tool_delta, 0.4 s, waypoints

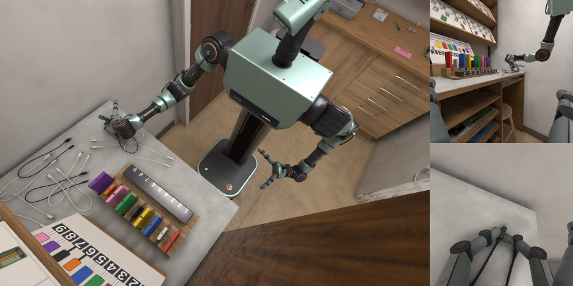R -444 969 563, -62 59 52, 38 -36 85, 47, tips 0 -10 144, 12 103 128, -12 6 143. L 338 944 330, -98 -20 5, 4 5 100, 126, tips 0 96 132, 12 -103 128, -12 -103 128. Base. Camera 1848, 11 90 43, 99 -12 0

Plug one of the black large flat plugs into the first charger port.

R510503494501499499485t500512494i500500500m500485493 L500500500t500500500i500500500m500500500
